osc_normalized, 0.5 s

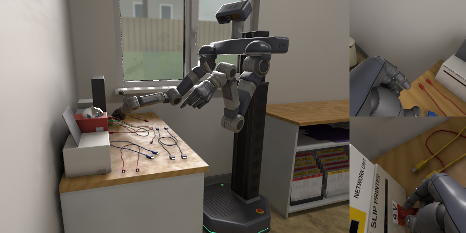R 677 -445 803, 80 -36 -48, -51 -83 -23, 0, tips 5 42 120, 16 60 126, 7 45 64, -10 42 57, -22 41 51. L 526 266 996, 57 -46 -68, -64 -77 -1, 19, tips 15 -23 124, 15 -71 125, 6 -43 74, -10 -40 66, -22 -39 59. Base. Camera 1009 1090 1175, -46 -86 -23, -88 47 0

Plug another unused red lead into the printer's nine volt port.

[-0.117, 0.006, 0.105, 0.000, 0.017, 0.016, 0.40, 0.017, -0.233, 0.051, -0.028, 0.189, 0.055, -0.006, -0.006, 0.037, -0.002, -0.009, 0.051, 0.004, -0.010, 0.034, -0.002, 0.000, 0.001, 0.000, 0.000, 0.000, 0.60, 0.000, 0.000, 0.000, 0.000, 0.000, 0.000, 0.000, 0.000, 0.000, 0.000, 0.000, 0.000, 0.000, 0.000, 0.000, 0.000, -0.001, 0.001]
